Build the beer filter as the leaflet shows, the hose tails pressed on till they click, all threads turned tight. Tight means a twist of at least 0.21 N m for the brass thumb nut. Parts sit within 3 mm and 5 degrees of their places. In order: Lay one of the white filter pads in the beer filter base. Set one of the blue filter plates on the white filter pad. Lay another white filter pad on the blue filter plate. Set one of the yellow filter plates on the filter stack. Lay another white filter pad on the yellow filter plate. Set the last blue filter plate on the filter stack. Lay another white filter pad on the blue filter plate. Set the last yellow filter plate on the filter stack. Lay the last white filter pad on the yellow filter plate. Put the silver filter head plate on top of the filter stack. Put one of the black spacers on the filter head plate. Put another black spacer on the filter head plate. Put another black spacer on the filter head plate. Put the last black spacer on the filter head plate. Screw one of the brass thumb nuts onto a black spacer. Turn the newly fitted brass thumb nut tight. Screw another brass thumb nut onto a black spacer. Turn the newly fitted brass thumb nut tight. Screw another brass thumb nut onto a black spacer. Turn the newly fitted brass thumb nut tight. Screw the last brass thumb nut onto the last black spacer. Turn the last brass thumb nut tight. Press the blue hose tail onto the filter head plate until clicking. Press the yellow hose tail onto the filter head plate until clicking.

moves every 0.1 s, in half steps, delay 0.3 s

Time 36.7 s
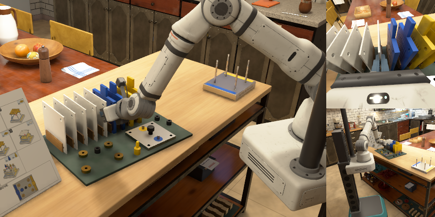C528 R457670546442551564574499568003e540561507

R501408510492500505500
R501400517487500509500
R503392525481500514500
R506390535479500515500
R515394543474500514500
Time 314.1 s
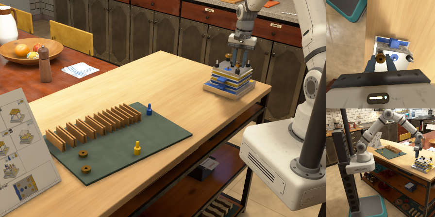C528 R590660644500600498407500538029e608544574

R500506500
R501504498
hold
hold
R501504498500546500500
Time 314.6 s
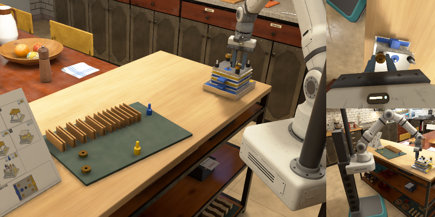C528 R590662645500600498407500538029e608545575

R501504498498592499500
R501504498498618499500
R501504498498620499500
R501504498498622499500
R501504498498622499500
R501504498497620498500
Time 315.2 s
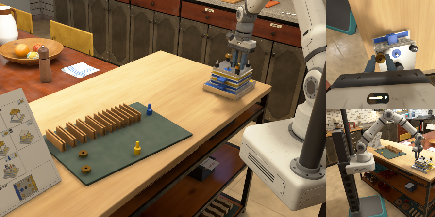C528 R590662645499600498437501577029e608545575

R501504498497620498500
R501504498497622498500
R501504498497622498500
R501504498497620498500
R499504497498620499500
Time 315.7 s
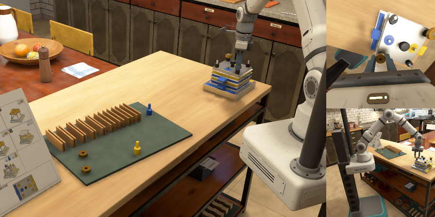C528 R590663645499600499524501597029e608545574

R499504497498622499500
R499504497498622499500
R499504497498622499500
R499504497498620499500
R499502497498620499500
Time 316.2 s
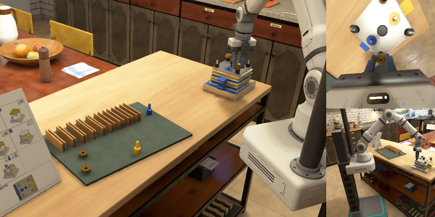C528 R590663645500600499598500518029e607545575

R499502497498620499500
R499502497498622499500
R499502497497622498500
R499502497496620500500
R499502497497620501500
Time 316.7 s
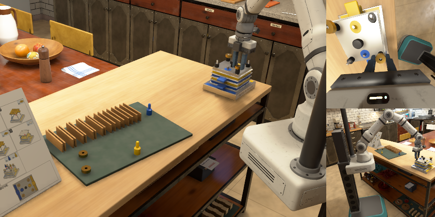C528 R590663645500600499566500424029e608545574

R499502497498620499500
R499502497498620499500
R499502497498620499500
R499502497498612499510
R498502499497574501506
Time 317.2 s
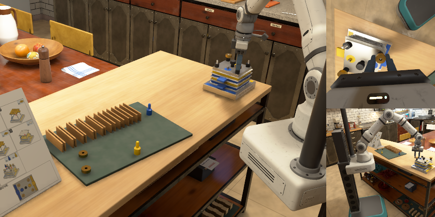C528 R590663645499600499467499406029e608545574

hold
hold
R500500500498498499500
R501500498500484500500
R500502500500464500500
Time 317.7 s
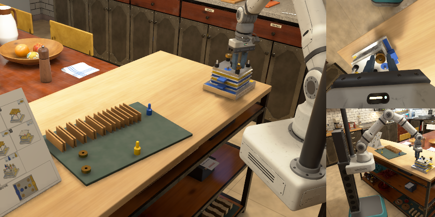C528 R590663644499600498412498453037e608545575

R502500501502430501500
R500500500502402501500
R501498498502384501500
R501500498500380500500
R500500500499380502500
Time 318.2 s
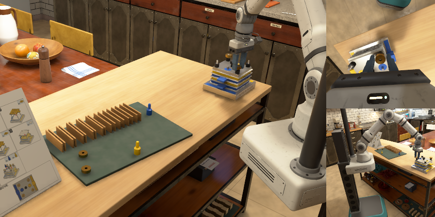C528 R590663644500600498426498432035e607545575

R500500500499380502500
R500498500501380503500
R500498500502380501500
R500500500502382501500
R500500500502382501500
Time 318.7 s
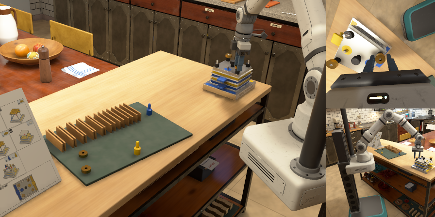C528 R590663644500600498519498402035e607545575

R500500500499380502500
R500500500499380502500
R500500500500380500500
R500498500502380501500
R501498498501380503500
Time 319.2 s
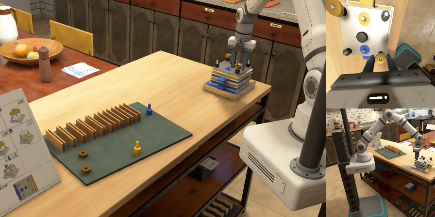C528 R590663644500600498594500467035e607545575

R501500498501382503500
R500500500502382501500
R500500500502380501500
R500500500500380500500
R500500500500380500500
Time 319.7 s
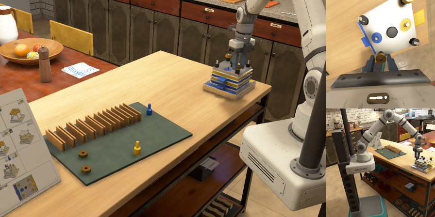C528 R590663644499600498577502564035e608545575

R500500500502380501500
R500498500501388503500
R501498498499426502500
R500500500
hold
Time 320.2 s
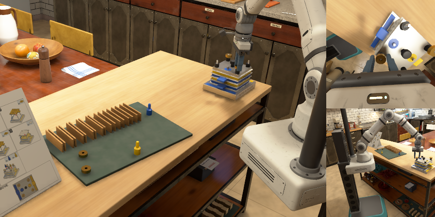C528 R590663644500600498493502600035e607545575

R500500500502500501465
hold
hold
hold
R501498498498508499500
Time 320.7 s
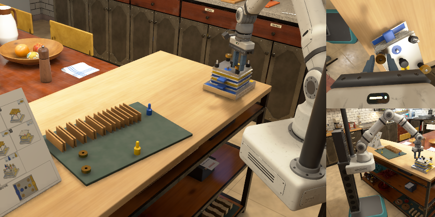C528 R590663644499600498452502588035e607545575

R501498498498544499500
R501498498499584497500
R501498498499608497500
R501498498498612499500
R501498498498614499500
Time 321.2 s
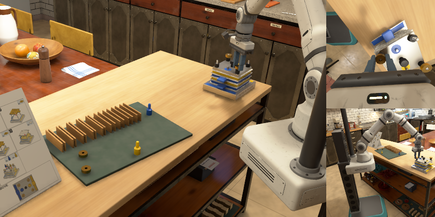C528 R589663645499600498462501592029e608545575

R501498498498614499500
R502498497497612498500
R502498497497612498500
R502498497498614499500
R500498496498614499500
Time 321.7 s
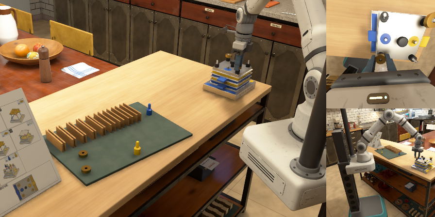C528 R590663645499600499545501589029e608545575

R500498496498614499500
R500498496498612499500
R500498496498612499500
R499498497498614499500
R499498497498614499500
